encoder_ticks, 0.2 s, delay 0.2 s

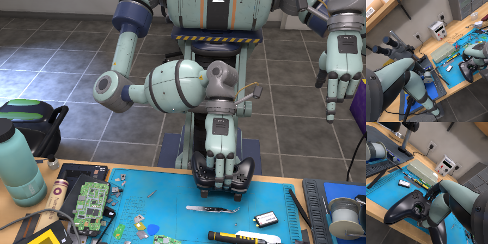R joints 58 10 -63 105 17 -102 65, 552 38 808, 11 0 -99, 99 1 11, 57, tips 16 9 125, 24 81 125, 6 81 125, -10 43 56. L joints 63 45 -29 129 59 -117 53, 476 235 975, 0 0 -100, -100 0 0, 72, tips 15 12 123, 16 -105 124, 6 -44 74, -10 -40 66. Torso joints 254. Camera 1050 12 1388, -75 -10 -65, -12 99 -1
2709,2158,1331,3237,2242,890,2791,57,16,9,125,24,81,125,6,81,125,-10,43,56,2768,2564,1716,3511,2723,722,2646,72,15,12,123,16,-105,124,6,-44,74,-10,-40,66,254

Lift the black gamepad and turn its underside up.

2693,2160,1322,3229,2226,905,2798,43,18,51,115,22,59,121,6,59,119,-10,43,56,2768,2564,1716,3512,2723,722,2646,72,15,12,123,16,-106,124,6,-43,75,-10,-41,66,254
